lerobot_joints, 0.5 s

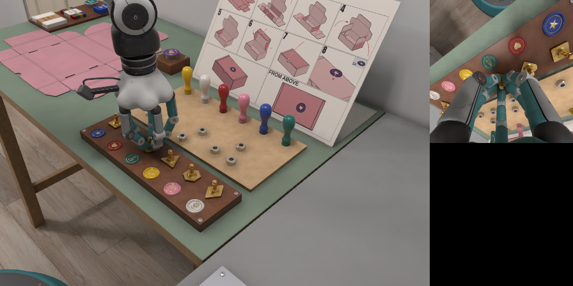R joints 18 37 119 -3 22 -33, 488 -143 44, 2 -3 -100, 95 31 1, 17, tips 0 -16 147, 16 -5 147, 10 14 147, -10 13 147, -16 -5 147. Torso joints 726. Camera 248 -753 527, 43 67 -61, 85 -53 1
{"j1.pos": 17.8, "j2.pos": 37.3, "j3.pos": 118.9, "j4.pos": -3.3, "j5.pos": 22.3, "j6.pos": -33.0, "grip.pos": 11, "thumb_x.pos": 0.0, "thumb_y.pos": -15.9, "thumb_z.pos": 147.2, "index_x.pos": 16.0, "index_y.pos": -5.3, "index_z.pos": 147.2, "middle_x.pos": 10.1, "middle_y.pos": 13.6, "middle_z.pos": 147.2, "ring_x.pos": -9.8, "ring_y.pos": 13.5, "ring_z.pos": 146.7, "little_x.pos": -15.5, "little_y.pos": -5.0, "little_z.pos": 147.2, "t1.pos": 725.6}

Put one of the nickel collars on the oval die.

{"j1.pos": 16.2, "j2.pos": 36.2, "j3.pos": 113.1, "j4.pos": -1.3, "j5.pos": 29.9, "j6.pos": -28.4, "grip.pos": 18, "thumb_x.pos": 0.0, "thumb_y.pos": -22.0, "thumb_z.pos": 146.6, "index_x.pos": 21.4, "index_y.pos": -7.2, "index_z.pos": 146.5, "middle_x.pos": 12.9, "middle_y.pos": 18.6, "middle_z.pos": 146.2, "ring_x.pos": -13.5, "ring_y.pos": 18.6, "ring_z.pos": 146.7, "little_x.pos": -21.5, "little_y.pos": -7.0, "little_z.pos": 146.1, "t1.pos": 725.4}
